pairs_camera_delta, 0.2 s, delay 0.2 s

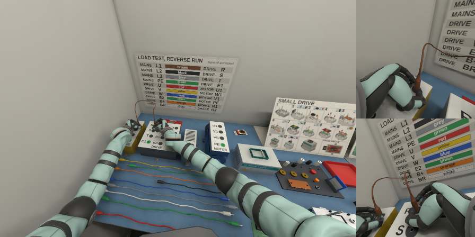R -144 35 726, -84 5 53, 35 -71 62, 11, tips 15 23 90, 14 56 92, 5 36 61. L -247 35 749, 49 3 87, 75 49 -44, 11, tips 15 -23 91, 14 -56 92, 6 -36 62. Base. Head -7 36. Camera 602, 1 -75 -66

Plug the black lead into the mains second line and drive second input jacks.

R: position x=+17 y=+1 z=-24 rotation rx=-2.1 ry=+1.3 rz=-1.5 grip=+1 thumb thumb_x=+0 thumb_y=+0 thumb_z=+0 index index_x=+0 index_y=+1 index_z=+0 middle middle_x=+0 middle_y=+0 middle_z=+0 | L: position x=-14 y=+6 z=-28 rotation rx=-1.0 ry=-1.8 rz=-0.3 grip=+1 thumb thumb_x=+0 thumb_y=+0 thumb_z=+0 index index_x=+0 index_y=-1 index_z=+0 middle middle_x=+0 middle_y=+0 middle_z=+1 | base forward=+0 left=+0 turn_left=+0.0
